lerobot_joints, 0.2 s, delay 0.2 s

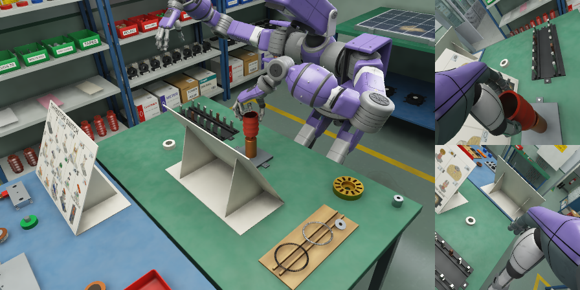R joints 138 83 -62 88 96 -98 -6, 445 -467 337, 0 0 -100, 97 25 0, 96, tips 15 -12 123, 21 106 124, 4 106 125, -13 107 122. L joints 119 39 -70 118 84 -72 19, 463 7 183, 0 1 -100, -50 87 0, 51, tips 15 -13 124, 24 -79 125, 6 -78 125, -11 -43 56. Torso joints 337. Base. Camera 1175 740 794, -49 -65 -58, -76 64 -7
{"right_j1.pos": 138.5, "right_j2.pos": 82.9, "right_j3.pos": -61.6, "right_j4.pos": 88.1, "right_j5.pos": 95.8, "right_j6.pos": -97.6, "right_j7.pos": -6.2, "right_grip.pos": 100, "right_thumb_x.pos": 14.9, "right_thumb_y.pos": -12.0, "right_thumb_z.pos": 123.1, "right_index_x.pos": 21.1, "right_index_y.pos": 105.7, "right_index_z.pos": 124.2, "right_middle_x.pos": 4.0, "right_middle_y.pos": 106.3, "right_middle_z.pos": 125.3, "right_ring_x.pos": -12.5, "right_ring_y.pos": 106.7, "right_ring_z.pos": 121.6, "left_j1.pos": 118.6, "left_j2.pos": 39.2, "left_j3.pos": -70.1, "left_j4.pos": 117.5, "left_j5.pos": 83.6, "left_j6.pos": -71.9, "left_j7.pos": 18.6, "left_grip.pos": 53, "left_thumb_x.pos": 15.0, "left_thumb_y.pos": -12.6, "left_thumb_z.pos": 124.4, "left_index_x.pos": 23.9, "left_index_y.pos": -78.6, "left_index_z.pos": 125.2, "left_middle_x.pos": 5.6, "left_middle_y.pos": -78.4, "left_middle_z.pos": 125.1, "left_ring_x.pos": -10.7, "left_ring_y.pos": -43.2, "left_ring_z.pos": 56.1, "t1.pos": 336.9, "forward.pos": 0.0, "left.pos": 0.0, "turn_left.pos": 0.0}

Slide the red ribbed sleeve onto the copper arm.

{"right_j1.pos": 138.4, "right_j2.pos": 82.9, "right_j3.pos": -61.6, "right_j4.pos": 88.0, "right_j5.pos": 95.9, "right_j6.pos": -97.5, "right_j7.pos": -6.2, "right_grip.pos": 100, "right_thumb_x.pos": 14.9, "right_thumb_y.pos": -12.0, "right_thumb_z.pos": 123.1, "right_index_x.pos": 21.1, "right_index_y.pos": 105.6, "right_index_z.pos": 124.3, "right_middle_x.pos": 3.9, "right_middle_y.pos": 106.3, "right_middle_z.pos": 125.3, "right_ring_x.pos": -12.6, "right_ring_y.pos": 106.7, "right_ring_z.pos": 121.6, "left_j1.pos": 116.4, "left_j2.pos": 39.2, "left_j3.pos": -71.1, "left_j4.pos": 118.7, "left_j5.pos": 80.8, "left_j6.pos": -70.3, "left_j7.pos": 19.4, "left_grip.pos": 38, "left_thumb_x.pos": 17.1, "left_thumb_y.pos": -35.3, "left_thumb_z.pos": 120.5, "left_index_x.pos": 22.8, "left_index_y.pos": -66.0, "left_index_z.pos": 123.3, "left_middle_x.pos": 5.5, "left_middle_y.pos": -67.1, "left_middle_z.pos": 122.2, "left_ring_x.pos": -10.6, "left_ring_y.pos": -43.2, "left_ring_z.pos": 56.1, "t1.pos": 337.0, "forward.pos": 0.1, "left.pos": 0.1, "turn_left.pos": 0.0}
